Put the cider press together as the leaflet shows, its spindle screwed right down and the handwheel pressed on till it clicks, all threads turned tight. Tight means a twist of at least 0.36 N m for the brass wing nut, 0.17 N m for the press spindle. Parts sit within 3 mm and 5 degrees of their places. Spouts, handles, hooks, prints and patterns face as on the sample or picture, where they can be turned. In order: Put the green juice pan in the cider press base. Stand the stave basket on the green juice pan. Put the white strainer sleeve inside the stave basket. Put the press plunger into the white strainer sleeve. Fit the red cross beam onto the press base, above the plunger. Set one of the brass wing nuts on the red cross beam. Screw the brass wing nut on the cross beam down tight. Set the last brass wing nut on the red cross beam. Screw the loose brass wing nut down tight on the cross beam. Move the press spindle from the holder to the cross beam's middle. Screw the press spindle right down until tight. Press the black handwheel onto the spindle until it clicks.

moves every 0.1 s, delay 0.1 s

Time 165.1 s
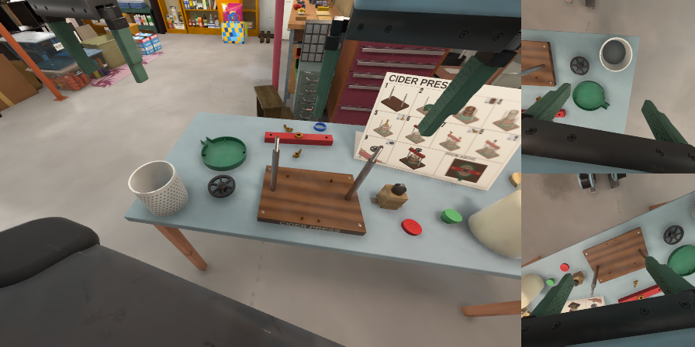C549 R530531297500600500405500531110e592494254 L432532336501600501405501532110e381492279 E518549

hold
E491501
E467505
E434510
E402515
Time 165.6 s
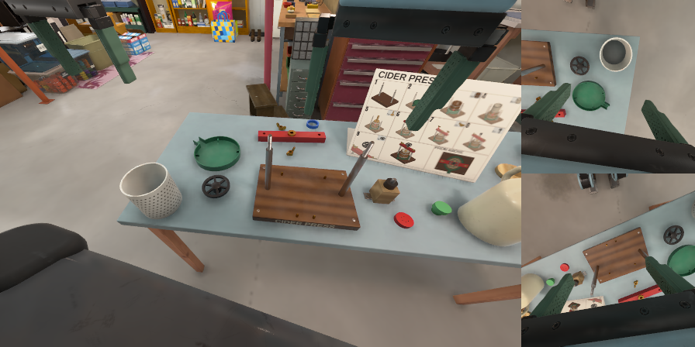C549 R525530299500600500403500524110e590494261 L425531331501600501403501525110e378491271 E514550

E377518
E366520
E370520
E389517
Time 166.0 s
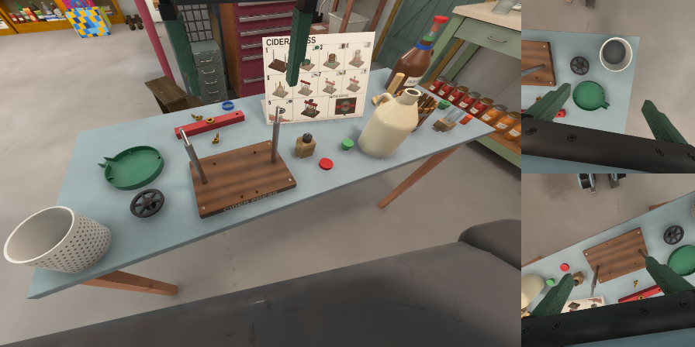C554 R487529304500600500404500473110e562492303 L384530283500600501404501474110e373490207 E485554

E420512
hold
hold
hold
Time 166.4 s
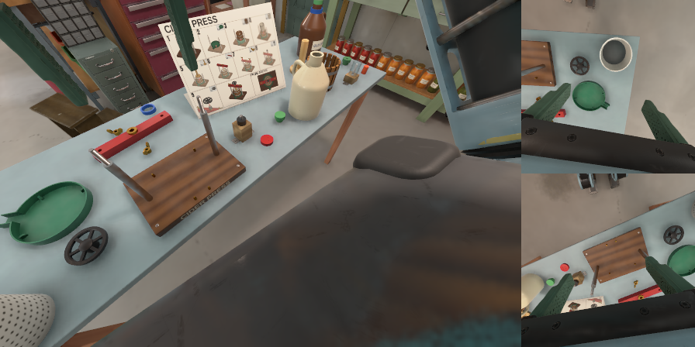C557 R463528297500600500418500443110e534491321 L373529243500600501418501443110e387489168 E465557

hold
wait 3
E505500
E526499
E558498
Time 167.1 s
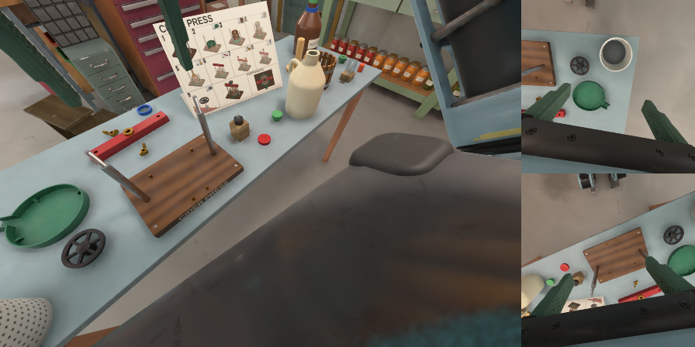C557 R463528298500600500418500443110e534491321 L373529243500600501418501443110e387489168 E465557

E590497
E608497
E606497
E584497
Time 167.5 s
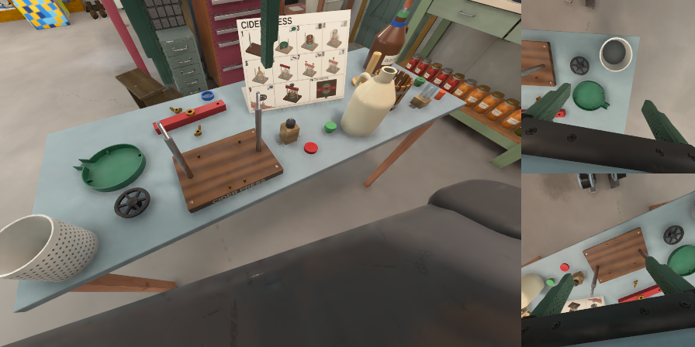C556 R489528305500600500403500476110e564492302 L385529288500600501403501477110e372489212 E487557

E551498
hold
hold
hold
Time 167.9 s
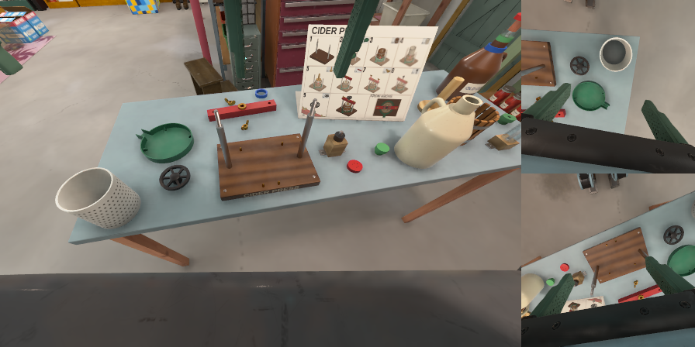C556 R506528305500600500400500499110e579492285 L401529312501600501400501500110e371489241 E500556

hold
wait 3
B501497500
B503493500
B505488499
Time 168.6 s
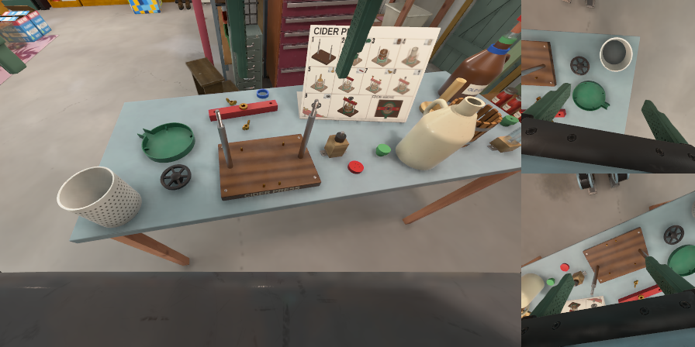C555 R507528305500600500400500500110e579492284 L402529312501600501400501500110e371489242 E500556

B507484499
B509480499
B510476498
B512473498
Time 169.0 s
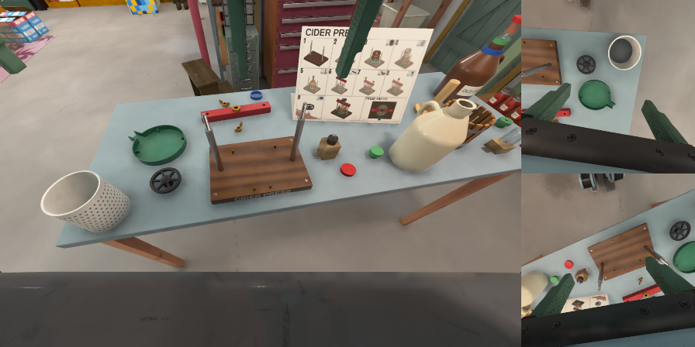C556 R507528305500600500400500500110e578492284 L402529312501600501400501500110e370489241 E500556

B513470498
B514468498
B514466498
B515464498
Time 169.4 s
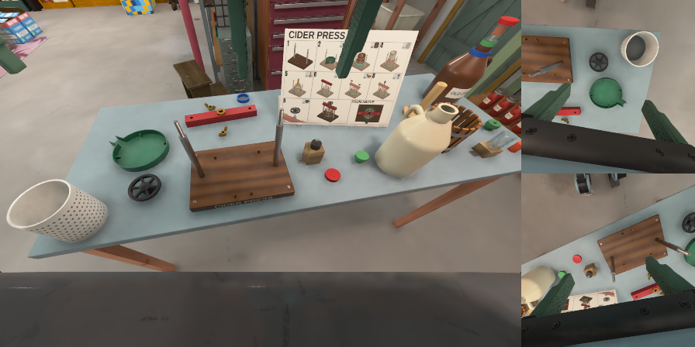C556 R507528305500600500400500500110e577492283 L402529312501600501400501500110e369489241 E500556

B516463497
B516462497
B516463497
B516463498
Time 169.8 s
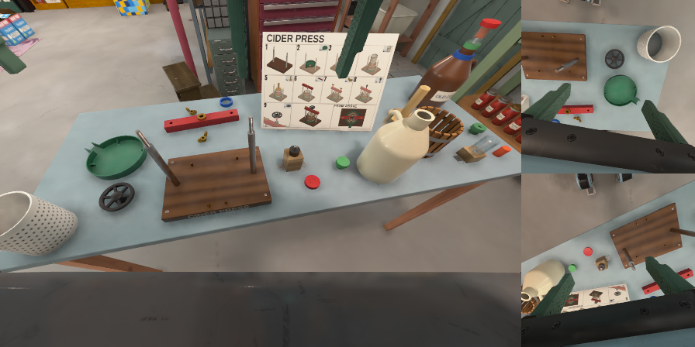C556 R507528305500600500400500500110e577492283 L402529312501600501400501500110e369489241 E500556

B516464498
B515466498
B514468498
B512470498
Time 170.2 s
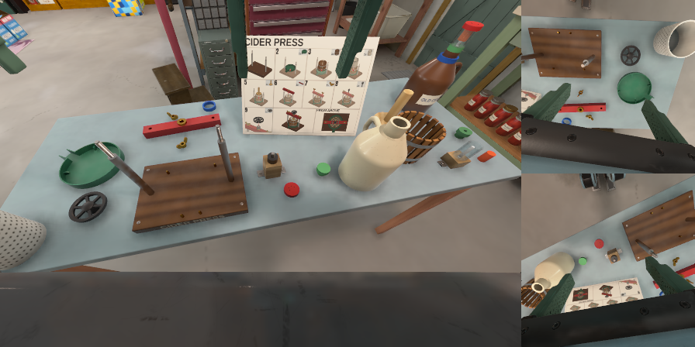C556 R507528305500600500400500500110e577492283 L402529312500600501400500500110e369489241 E500556

B511473498
B510477498
B509481499
B507484499
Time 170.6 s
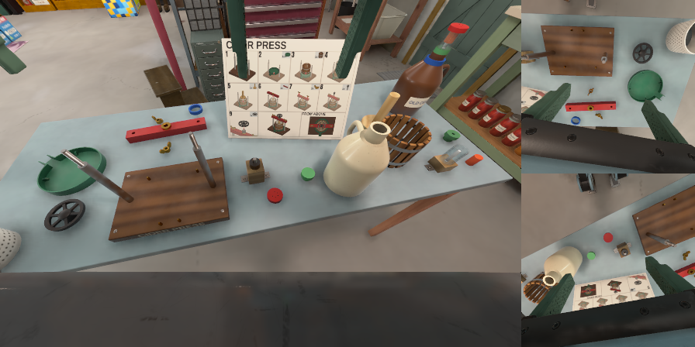C556 R507528305500600500400500500110e577492284 L402529312500600501400500500110e370489241 E500556

B505488499
B503493499
hold
hold
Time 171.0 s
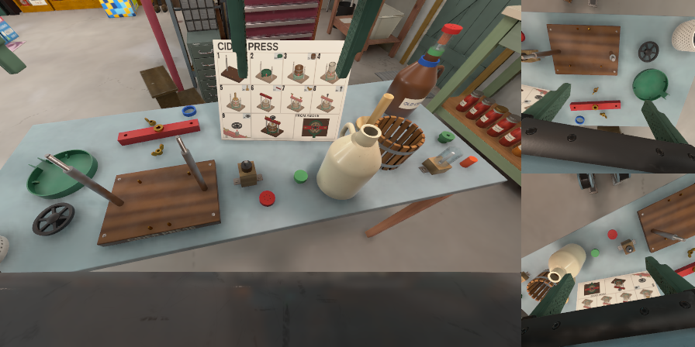C556 R507528305500600500400500500110e578492284 L402529312500600501400500500110e370489242 E500556

hold
hold
hold
hold
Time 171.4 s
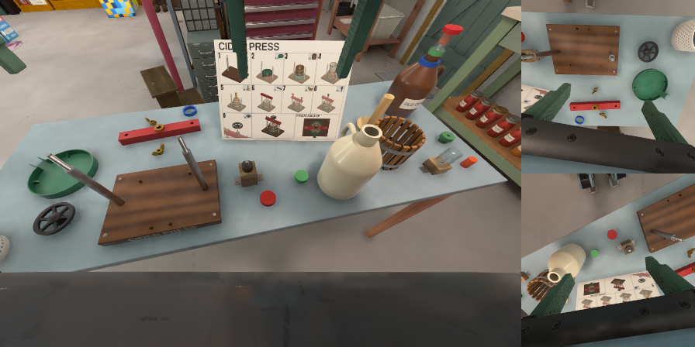C556 R507528305500600500400500500110e579492284 L402529312501600501400501500110e371489242 E500556

hold
L492511501500502500460
L483522502500504500460
L474534504500508500460
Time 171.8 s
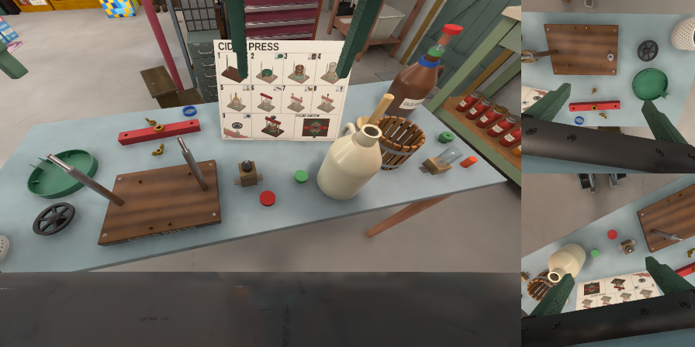C556 R507528305500600500400500500110e579492284 L399532312500600501400500502103e370490242 E500556

L468542505500511500460
L465547505500513500460
L465548505500514500468
L465548505500515500500
